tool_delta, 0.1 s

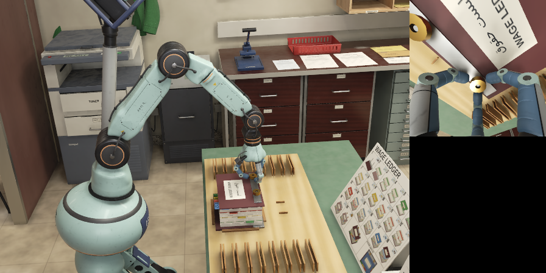R 130 943 1568, 1 100 0, -36 0 93, 33, tips 0 -25 132, 21 12 132, -21 12 132. Base. Camera 1058, -2 44 90, 100 5 0

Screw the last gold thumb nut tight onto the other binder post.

R500500500500500453495t500505500i496498500m504498500
